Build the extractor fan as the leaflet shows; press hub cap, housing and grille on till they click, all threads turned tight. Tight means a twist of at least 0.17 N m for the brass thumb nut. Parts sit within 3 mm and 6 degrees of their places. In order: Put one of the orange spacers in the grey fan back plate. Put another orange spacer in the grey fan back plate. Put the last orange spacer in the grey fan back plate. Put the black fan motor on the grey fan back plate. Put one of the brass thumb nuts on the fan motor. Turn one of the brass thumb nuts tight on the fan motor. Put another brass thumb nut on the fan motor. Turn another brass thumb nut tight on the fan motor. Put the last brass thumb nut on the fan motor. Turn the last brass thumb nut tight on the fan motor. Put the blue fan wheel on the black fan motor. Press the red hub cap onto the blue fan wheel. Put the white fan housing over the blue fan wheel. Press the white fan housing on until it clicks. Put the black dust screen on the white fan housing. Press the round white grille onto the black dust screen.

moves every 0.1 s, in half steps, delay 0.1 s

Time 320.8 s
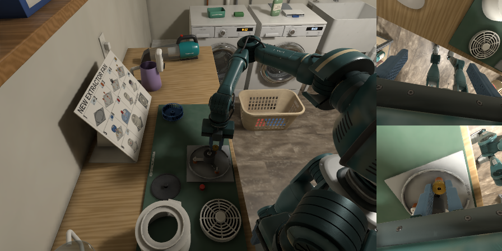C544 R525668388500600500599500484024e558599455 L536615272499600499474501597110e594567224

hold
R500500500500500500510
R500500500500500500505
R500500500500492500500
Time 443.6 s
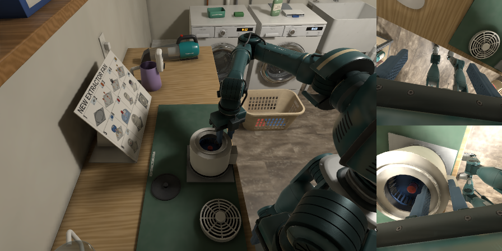C544 R531650383499600500590500544033e557596454 L536615272499600499474501597110e593567224

R498506499498498499500
R500508500
R502510501
R500508500
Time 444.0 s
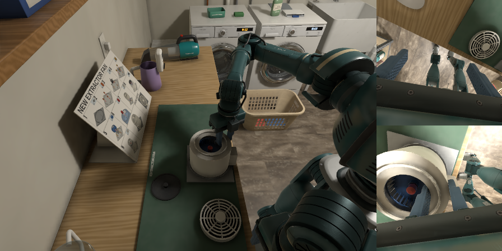C544 R531652383500600499590500544033e557597454 L536615272499600499474501597110e593567224

R500504500
hold
hold
R500502500500500500513
hold
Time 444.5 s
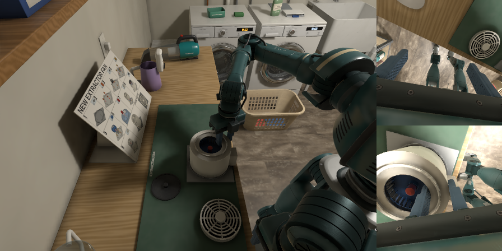C544 R531653383499600500590501544034e557597454 L536615272499600499474500597110e593567224

hold
hold
hold
hold
R500476500
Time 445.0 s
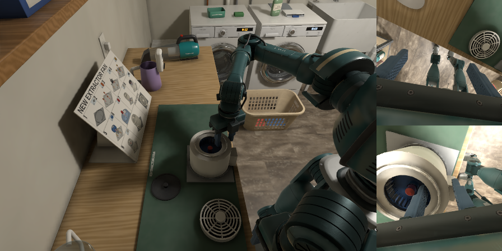C544 R531653383500600500590501544046e557597454 L536615272499600499474501597110e593567224

R498454499500500500540
R488458493500500500540
R475474487500500500540e479486482
R466490483500500500540
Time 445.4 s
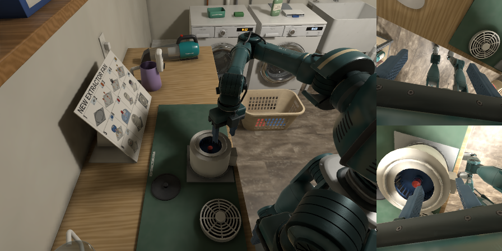C544 R528645382499600500590501544069e555594452 L536615272499600499474501597110e594567224

R462498481
R462502481
R464506482
R473514486
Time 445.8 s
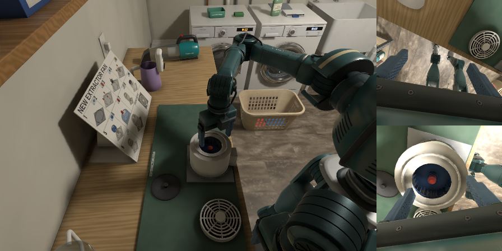C544 R520645378500600500590501544100e550594447 L536615272499600499474501597110e593567224

R486518492
R496518498
R500514500
R498518499
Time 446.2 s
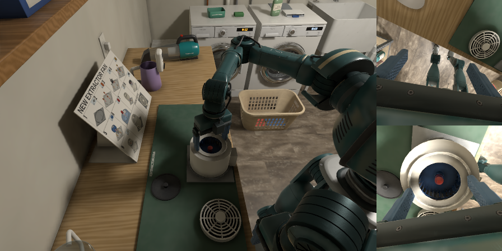C544 R518648377500600500590500544100e548595446 L536615272499600499474500597110e593567224

R497522501500500500500
R500526500
R499528502
hold
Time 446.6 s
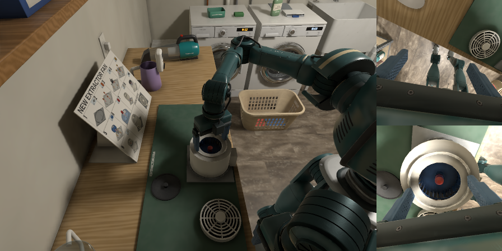C544 R518648377500600500590500544099e548595445 L536615272499600499474500597110e593567224

hold
R499520502
R499510502
R499504502
R499500502
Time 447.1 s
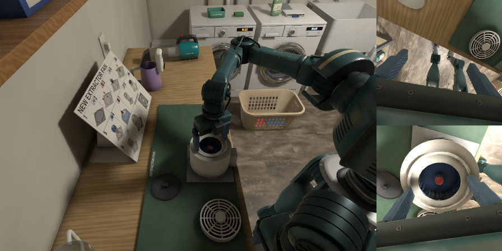C544 R518648377500600500590500544099e548595446 L536615272499600499474500597110e594567224

hold
R500500500
hold
R500500500
R498496499
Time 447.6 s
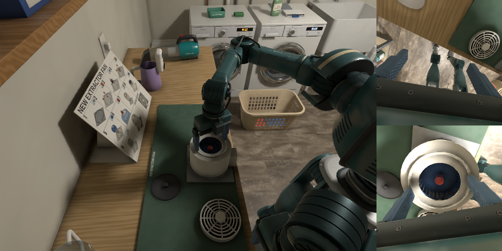C544 R518648377500600500590500544100e548595446 L536615272499600499474501597110e593567225

R493478495
R481462488500500500460
R454470471500500500460
R429484454500500500460
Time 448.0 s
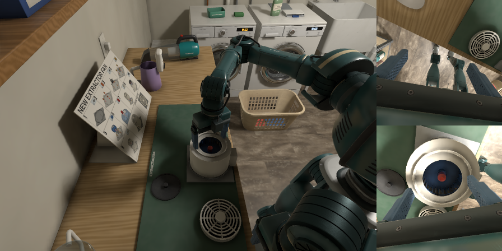C544 R515642375500600500590500544091e545594442 L536615272499600499474501597110e593567225

R417498446500500500460
R412506442499500502460e456494422
R410510441499500502466
R411514444
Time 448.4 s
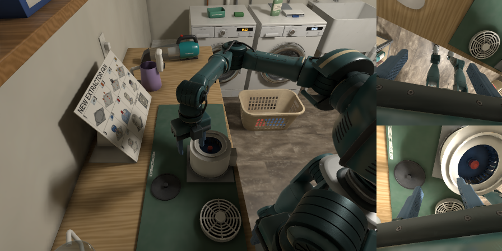C544 R496642363500600500590500544055e535593424 L536615272499600499474501597110e593567224

R421532450
R435552459
R457576473
R480592487
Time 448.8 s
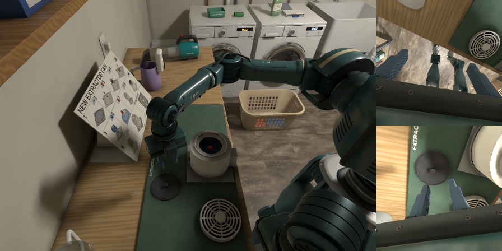C544 R480651353500600500590500544034e531597408 L536615272499600499474501597110e593567224

R493584497
R497564501
R500534500
hold
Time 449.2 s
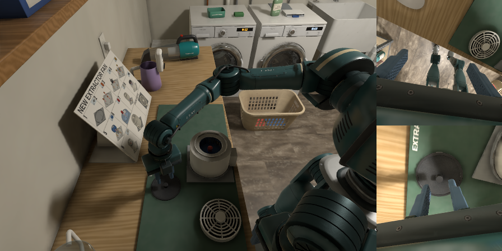C544 R479667352500600500590500544034e531603406 L536615272499600499474501597110e593567224

R500502500
hold
hold
hold
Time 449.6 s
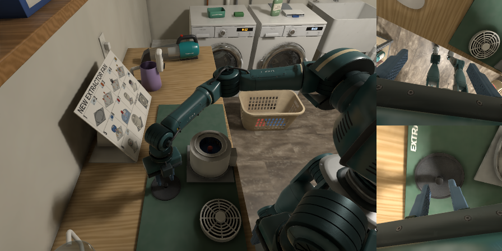C544 R479667352499600500590501544034e531604406 L536615272499600499474501597110e593567224

R500516500
R500534500
R500538500
R500530500500500500474
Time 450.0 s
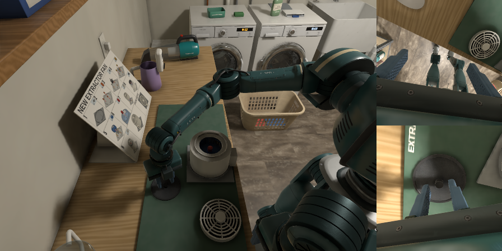C544 R479673352499600500590501545034e531606405 L536615272499600499474501597110e593567224

R499518502
hold
R500500500
hold
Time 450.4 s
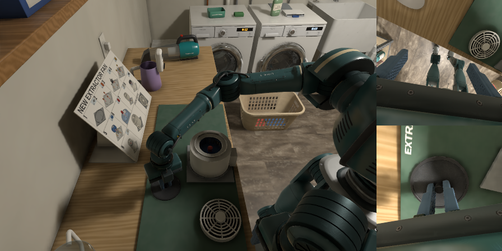C544 R479675352499600500590501544015e531607405 L536615272499600499474501597110e593567224

hold
R500474500
R500446500
R500420500
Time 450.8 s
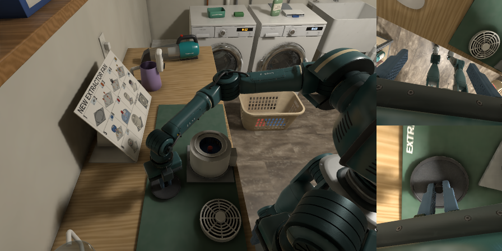C544 R479669352499600500590501544015e531605406 L536615272499600499474501597110e593567224

R504406502501500498500
R508400506
R519406512
R541426527
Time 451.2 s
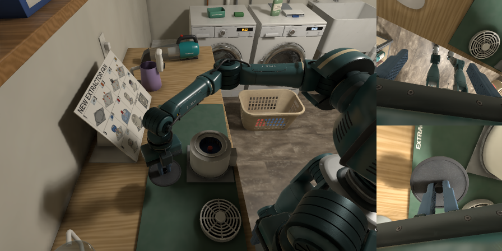C544 R481648354499600500590501544015e531595410 L536615272499600499474500597110e593567224

R565450541
R578472551
R583484556
R587490555e537496581
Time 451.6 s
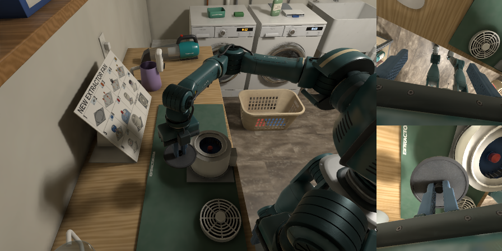C544 R497640364499600500590501544015e537593428 L536615272499600499474500597110e593567224

R587494555e544494578
R580500552
R570510546
R550524530
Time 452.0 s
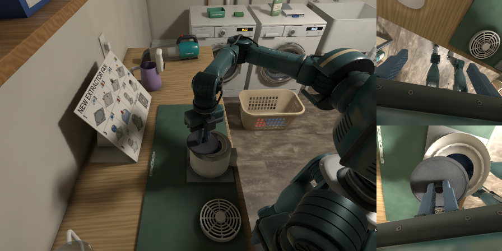C544 R514640375499600500590501544015e546592443 L536615272499600499474500597110e594567224

R528534516
R512526507
hold
R500500500
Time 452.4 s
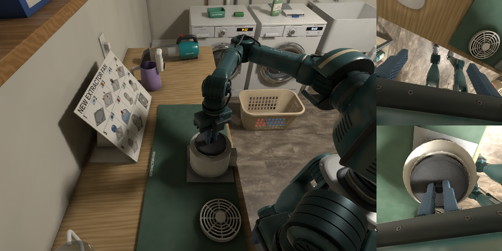C544 R518645377500600500590500544015e549594446 L536615272499600499474500597110e594567224

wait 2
R500504500
R502508501
R502512501
R500512500
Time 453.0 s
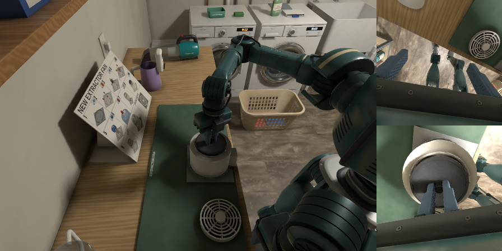C544 R518646377500600500590500544015e549595446 L536615272499600499474501597110e593567224

R500510500
R500508500
R500506500
hold
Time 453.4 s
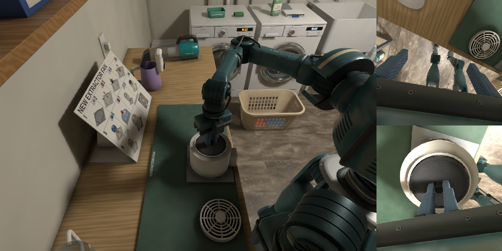C544 R518648377500600500590500544015e549595446 L536615272499600499474501597110e593567224

hold
hold
R500500500500500500511
hold
hold
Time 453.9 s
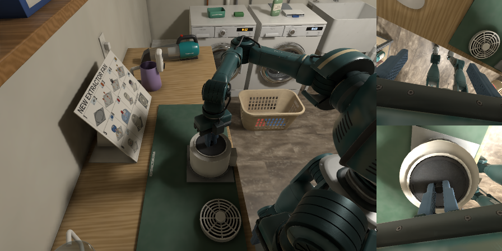C544 R518648377500600500590500544020e549595446 L536615272499600499474501597110e593567224

hold
hold
hold
R500482500
R501464498
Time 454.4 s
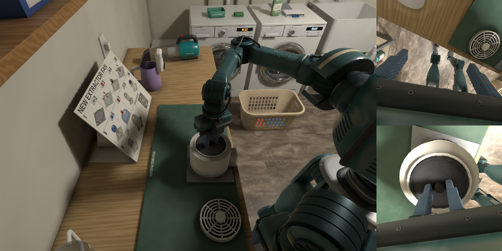C544 R518647377500600500590500544026e549595446 L536615272499600499474501597110e593567224

R500456489
R502460475500500500525
R505480443
R508506416e452498435
